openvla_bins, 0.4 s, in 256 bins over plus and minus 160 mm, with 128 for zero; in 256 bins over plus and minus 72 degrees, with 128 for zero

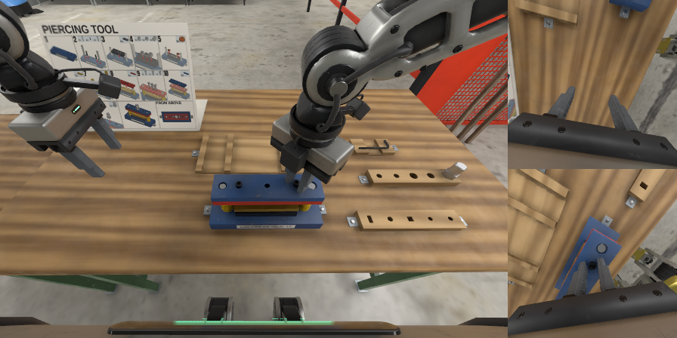R 82 24 359, 0 62 79, 68 58 -46, 20. L -290 -24 365, 0 61 79, 0 79 -61, 62. Base. Head 0 52. Camera 1286, 0 -62 -79

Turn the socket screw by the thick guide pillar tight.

128 128 128 128 79 65 47 128 128 128 128 128 128 144 128 128 128 128 128
